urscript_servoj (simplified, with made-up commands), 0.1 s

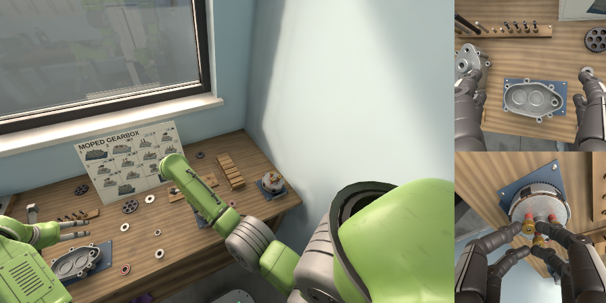R joints -23 -9 74 40 95 160 151, 459 -92 105, -13 -29 -95, 92 -40 0, 16, tips 19 -18 146, 18 15 146, -18 8 143, -18 -7 143. L joints 26 -29 84 61 147 111 -151, 512 394 165, 40 14 -91, 3 -99 -15, 126, tips 18 74 147, 18 -74 147, -18 -74 147, -18 74 147. Torso joints 783. Base. Camera 107 -31 771, 63 -28 -72, -41 -91 0
right: servoj([-0.4088, -0.1645, 1.2952, 0.6895, 1.6605, 2.7969, 2.6425])
right: rq_move(222)
right: set_thumb([0.019, -0.018, 0.146])
right: set_index([0.018, 0.015, 0.146])
right: set_middle([-0.018, 0.008, 0.143])
right: set_ring([-0.018, -0.007, 0.143])
left: servoj([0.4492, -0.5120, 1.4614, 1.0703, 2.5583, 1.9296, -2.6394])
left: rq_move(0)
left: set_thumb([0.018, 0.074, 0.147])
left: set_index([0.018, -0.074, 0.147])
left: set_middle([-0.018, -0.074, 0.147])
left: set_ring([-0.018, 0.074, 0.147])
set_torso([0.783])
set_base([0.000, 0.000, 0.0000])

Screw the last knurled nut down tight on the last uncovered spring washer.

right: servoj([-0.4416, -0.2668, 1.3462, 0.7602, 1.7820, 2.5784, 2.4456])
right: rq_move(215)
right: set_thumb([0.019, -0.019, 0.146])
right: set_index([0.018, 0.017, 0.146])
right: set_middle([-0.018, 0.010, 0.143])
right: set_ring([-0.018, -0.010, 0.143])
left: servoj([0.4490, -0.5078, 1.4433, 1.0817, 2.5603, 1.9256, -2.6374])
set_torso([0.787])
